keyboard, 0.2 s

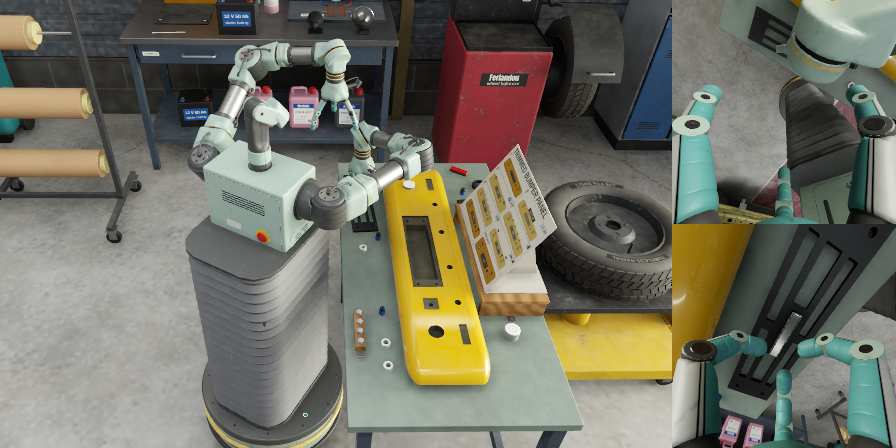R 116 1322 1749, 1 100 -1, -100 1 -6, 37, tips 0 -29 133, 22 12 132, -22 13 131. L 13 1029 1747, 0 100 0, 87 0 -49, 142, tips 0 82 147, 71 -41 147, -71 -41 147. Base. Camera 1382, 1 65 76, 100 -2 0

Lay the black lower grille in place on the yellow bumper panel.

R> f11 s1 z3 thumb 0 -6 3 index 11 6 5 middle -9 6 5
